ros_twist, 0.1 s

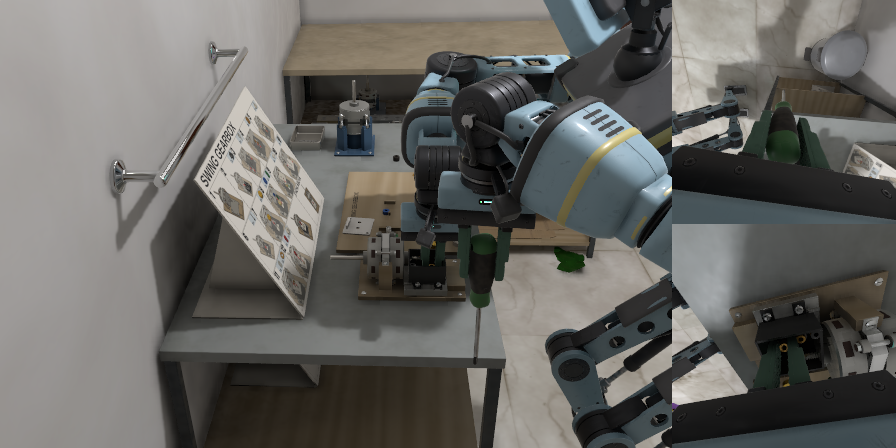R 465 60 48, -1 -18 -98, 100 -6 0, 10. L 441 349 236, -1 0 -100, 98 -19 -1, 32. Base. Camera 596 1053 721, 3 -86 -51, -100 -2 -3

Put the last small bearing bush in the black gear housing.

right_twist: {linear: {x: 0.000, y: 0.006, z: -0.010}, angular: {x: 0.00, y: 0.00, z: 0.00}}
right_gripper: {position: 0.000}
left_twist: {linear: {x: 0.000, y: 0.000, z: 0.000}, angular: {x: 0.00, y: 0.00, z: 0.00}}
left_gripper: {position: 0.000}
cmd_vel: {linear: {x: 0.000, y: 0.000}, angular: {z: 0.00}}
